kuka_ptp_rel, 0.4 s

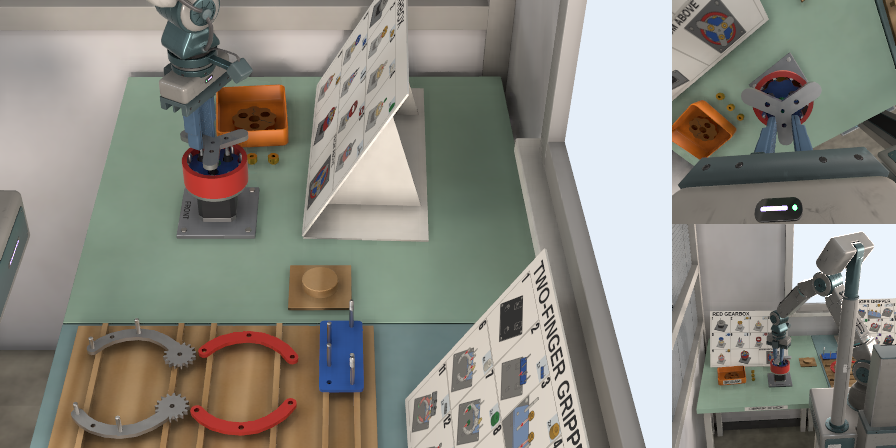R joints -47 31 -5 108 3 41 71, 414 337 138, 1 0 -100, -50 -87 -1, 21. Torso joints 496. Base. Camera 631 -1023 1104, -1 77 -64, 100 1 0

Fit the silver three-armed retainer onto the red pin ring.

PTP_REL {A1 -0.11, A2 0.66, A3 0.05, A4 0.00, A5 0.07, A6 -0.66, A7 0.10}
GRIP(12.9)
